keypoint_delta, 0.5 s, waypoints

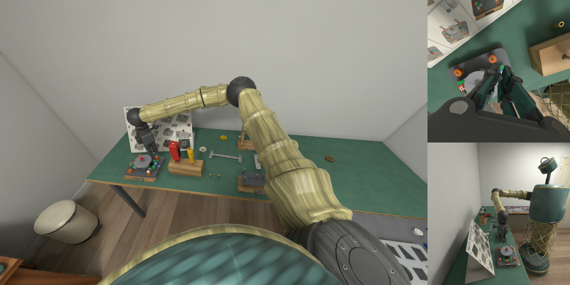R -353 605 558, 1 100 -1, 70 -1 -71, 8. Base. Head -24 44. Camera 726, 0 69 72, 100 0 0

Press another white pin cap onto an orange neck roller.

R378508430506499494494499504 B500500500
